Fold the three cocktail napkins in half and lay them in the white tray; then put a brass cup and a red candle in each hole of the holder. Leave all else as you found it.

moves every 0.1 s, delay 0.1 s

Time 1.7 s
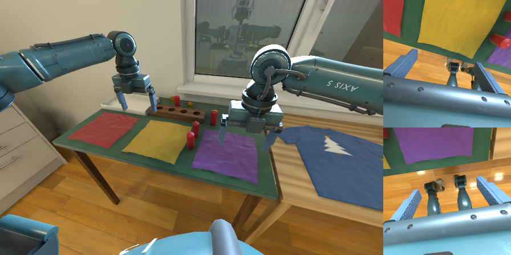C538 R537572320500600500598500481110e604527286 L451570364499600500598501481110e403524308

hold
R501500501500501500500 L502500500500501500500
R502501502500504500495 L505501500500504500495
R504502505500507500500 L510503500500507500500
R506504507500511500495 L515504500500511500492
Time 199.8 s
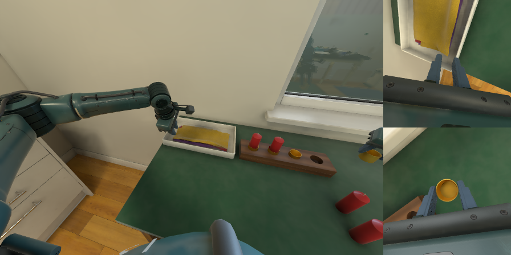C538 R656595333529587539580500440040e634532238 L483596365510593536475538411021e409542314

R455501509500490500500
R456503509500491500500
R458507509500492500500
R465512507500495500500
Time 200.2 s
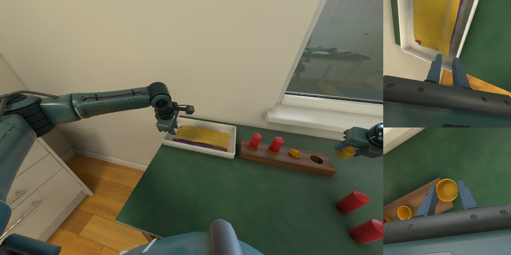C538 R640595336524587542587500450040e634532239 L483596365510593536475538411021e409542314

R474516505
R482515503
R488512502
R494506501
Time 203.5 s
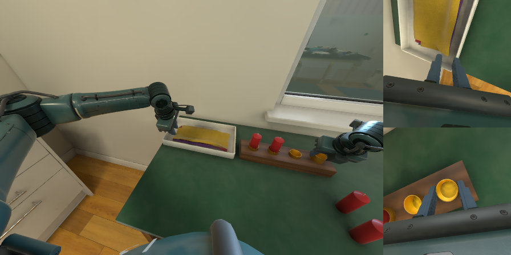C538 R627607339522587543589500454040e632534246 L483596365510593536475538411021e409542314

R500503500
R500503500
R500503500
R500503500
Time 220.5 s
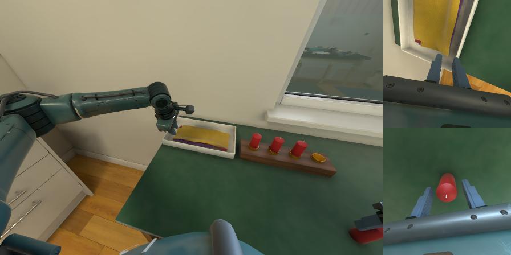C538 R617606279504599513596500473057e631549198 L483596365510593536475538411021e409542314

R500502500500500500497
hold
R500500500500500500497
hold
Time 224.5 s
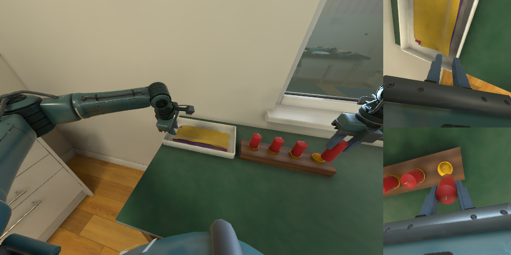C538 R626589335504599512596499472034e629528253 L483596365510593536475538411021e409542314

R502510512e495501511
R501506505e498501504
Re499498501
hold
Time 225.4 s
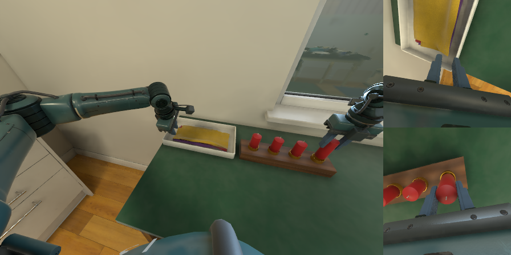C538 R626593338504599513596499472034e627527257 L483596365510593536475538411021e409542314

R500504500
R500504500
R500505500
R500504500
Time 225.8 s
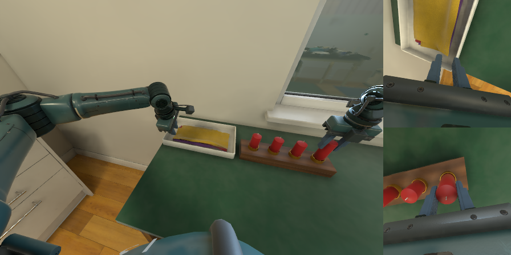C538 R626594338504599513596499472034e627528257 L483596365510593536475538411021e409542314

R500504500
R500504500
R500504500
R500504500
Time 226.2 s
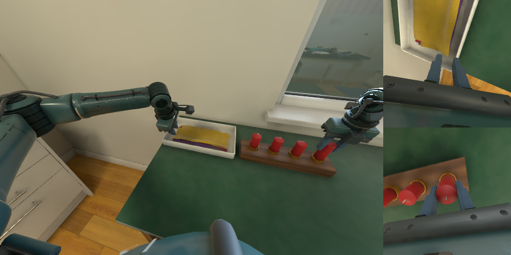C538 R626596338504599513596499472034e627529257 L483596365510593536475538411021e409542314

R500504500
R500504500
R500504500
R500504500
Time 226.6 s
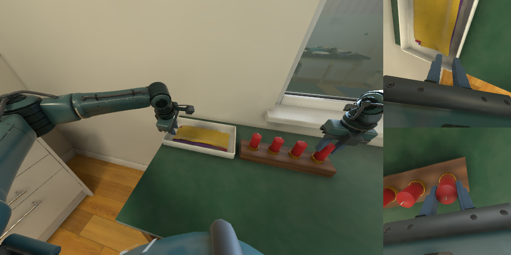C538 R626598338504599513596499472034e627529257 L483596365510593536475538411021e409542314

R500504500
R500504500
R500504500
R500503500
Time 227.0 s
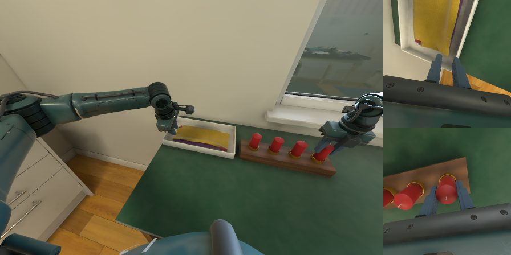C538 R626600338504599513596499473034e627530258 L483596365510593536475538411021e409542314

R500503500
R500504500
R500504500
hold
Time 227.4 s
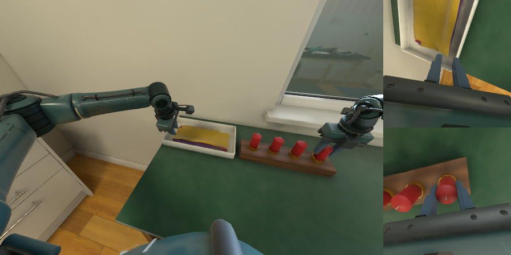C538 R627601338504599513596499473034e627531258 L483596365510593536475538411021e409542314

hold
R500502500500500501515
hold
hold
hold
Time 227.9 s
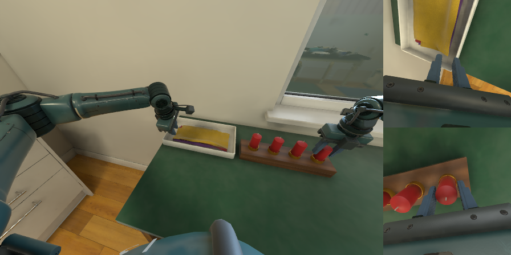C538 R627602338504599513596500473046e627531258 L483596365510593536475538411021e409542314

R500499500
hold
hold
R500495500 L500497498500500500504
R500490499 L499493496500500500511
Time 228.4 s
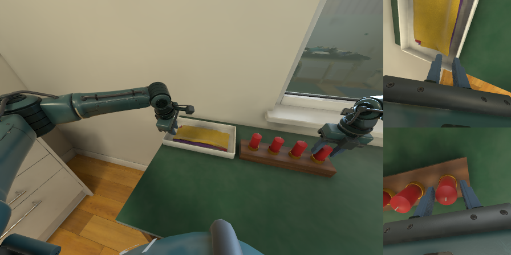C538 R627601338504599513596500472049e627531258 L483596365510593536475538411024e409542314

R500483499 L498487492
R500477499 L498482489500500500510
R500469498 L497479486
R499467496500500500505 L496478483500500500512
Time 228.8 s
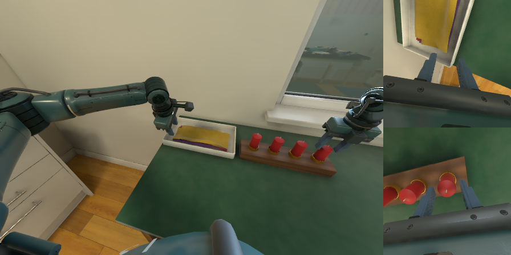C538 R626592338503599513596500472049e628528256 L482589361510593536475538411042e406539312

R499469491 L495479479
R498474485500500499513 L495482477500500500514
R498481476 L493486474
R497487469500500500514 L492488473500500500514
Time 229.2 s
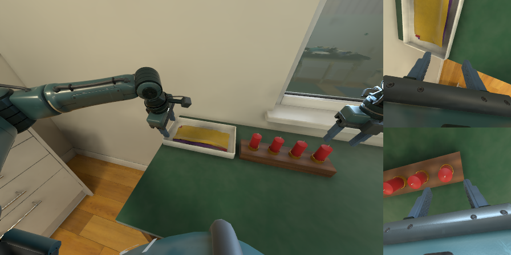C538 R626581332504599513596500472066e630525250 L480581351511592537475538411065e402536309

R498490465e510502467 L492490471
R497491464500500500513e508503467 L492491471500500500514e489492491
R496492464 L492491471
R497493465499500500510 L492491472499500501511
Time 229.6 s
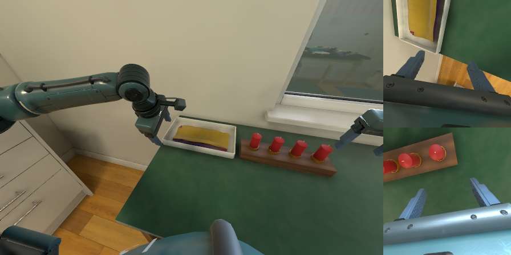C538 R624576317504599514596500472087e634527235 L476577339511592537475539411088e397533305

R498493469 L493491475
R498494473499500500503 L494493479500500500503
R498495480 L496495485
R498497487 L497497489
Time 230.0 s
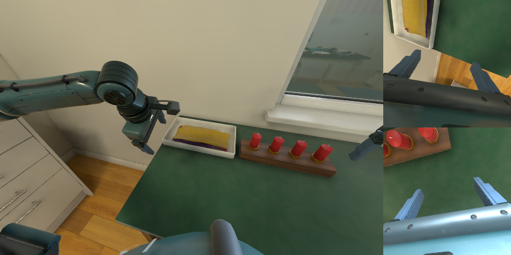C538 R623574306504599513596500472099e635531226 L474574331511592537475538411098e394532302

R499499494
hold
L500500500
hold
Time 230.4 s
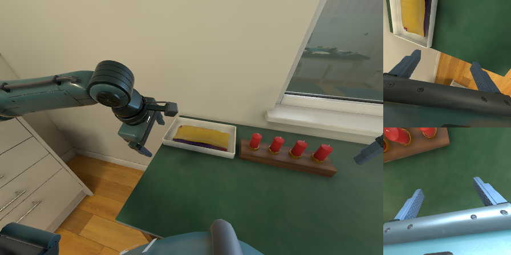C538 R623573304504599513596500472099e635532224 L473573329511592537475538411098e393532302

hold
hold
hold
hold
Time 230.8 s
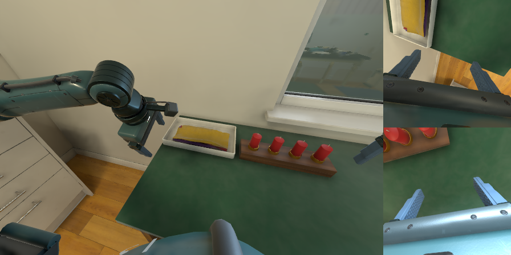C538 R623573304504599513596500472099e635532225 L473573329510592537475538411098e393532302

hold
hold
hold
hold
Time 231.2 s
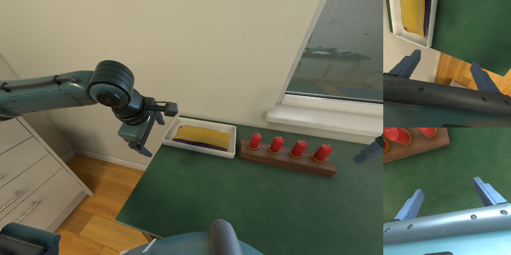C538 R623573304504599513596500472099e635532225 L473573329511592537475538411098e393532302

done
